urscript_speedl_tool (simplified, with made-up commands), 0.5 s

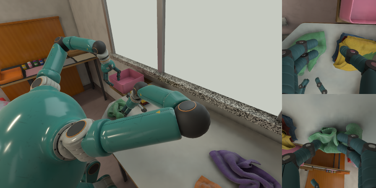R -112 522 630, -37 81 45, -60 16 -78, 30, tips 0 -24 146, 12 23 147, -12 23 147. L -207 434 813, 16 98 13, 75 -21 63, 40, tips 0 29 146, 12 -28 146, -12 -28 147. Base. Camera 598, -4 56 83, 100 8 0

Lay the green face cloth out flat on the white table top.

right: speedl(in_tool([0.004, 0.007, 0.048, -0.02, 0.09, 0.44]), a=5)
right: rq_move(201)
right: set_thumb([0.000, 0.000, 0.000])
right: set_index([0.000, -0.002, 0.000])
right: set_middle([0.000, -0.002, 0.001])
left: speedl(in_tool([0.000, 0.000, 0.000, 0.00, 0.00, 0.00]), a=5)
left: rq_move(174)
left: set_thumb([0.000, 0.000, 0.000])
left: set_index([0.000, 0.000, 0.000])
left: set_middle([0.000, 0.000, 0.000])
set_base([0.000, 0.000, 0.000])
